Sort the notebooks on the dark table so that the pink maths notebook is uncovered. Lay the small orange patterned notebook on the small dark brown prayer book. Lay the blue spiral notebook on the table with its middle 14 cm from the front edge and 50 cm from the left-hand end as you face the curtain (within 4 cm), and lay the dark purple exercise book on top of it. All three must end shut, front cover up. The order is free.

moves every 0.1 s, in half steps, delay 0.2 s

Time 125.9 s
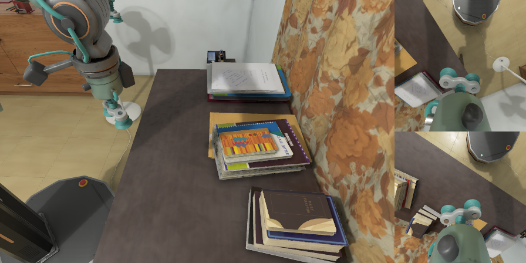C546 R462570330500600500432500574040e410465357 L434561442500600501432500574040e362488447

hold
R508502505
R521506510
R543512518
R562520525500498500500
R579524535
R589526537500496500500
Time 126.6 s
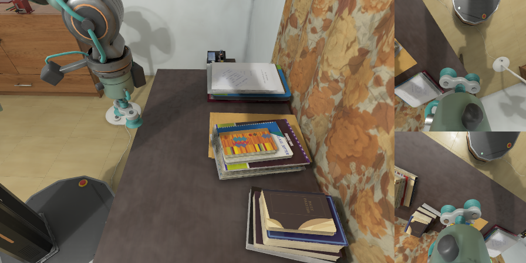C546 R471572333499600500432500573040e417468357 L434561442500600501432500574040e362488447

R593528540
R591528540500496498500
R593528540
R593528538500496498500
R591534538
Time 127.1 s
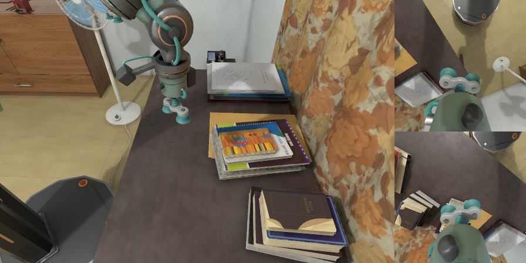C546 R495580344499600500430500571040e435478356 L434561442500600501432500574040e362488447

R589538537500496498500
R587544537
R583548537502496498500
R578552532
R570554530500498496500
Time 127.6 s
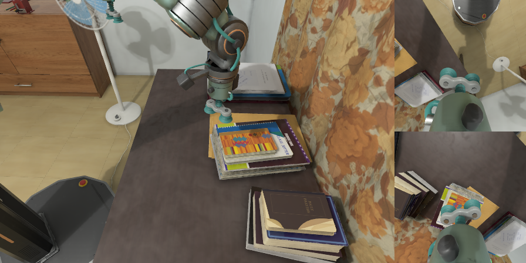C546 R516589353499600499428499569040e449491354 L434561442500600501432500574040e362488447

R556546523500498496500
R541534517
R523518510
R508506505
hold
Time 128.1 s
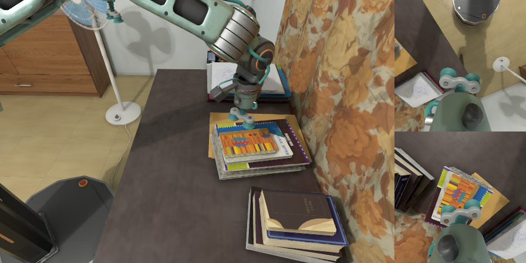C546 R531600359500600500427500568040e461509352 L434561442500600501432500574040e362488447

hold
R500502500
R502516500
R504534500
R506554498500498500500
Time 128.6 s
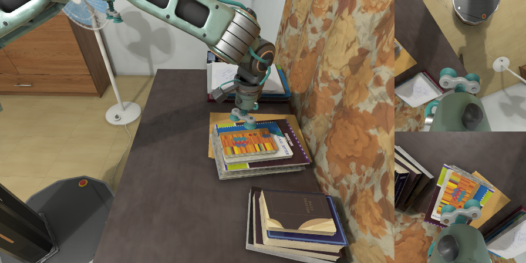C546 R531602359500600500427500568040e462511352 L434561442500600501432500574040e362488447

R506570498
R504568500500498500500
R502558500
R500540500
R498528500
